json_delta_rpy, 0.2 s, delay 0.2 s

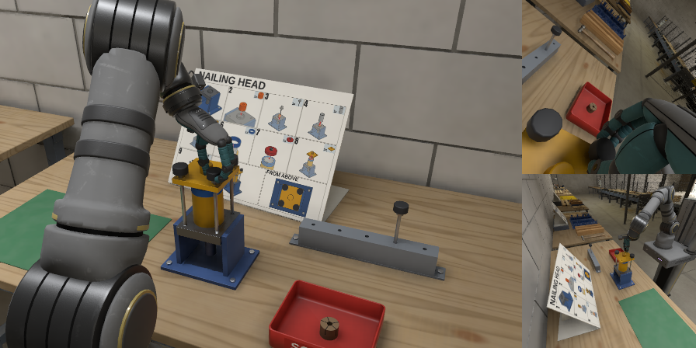R 460 81 223, 1 0 -100, -30 -95 0, 20, tips 12 22 104, 20 54 105, 5 54 105. Base. Camera -177 -264 605, 82 33 -47, 38 -92 0

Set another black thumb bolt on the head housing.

{"arm": {"position": {"x": -0.3, "y": 0.1, "z": -0.2}, "grip": 0.06}}
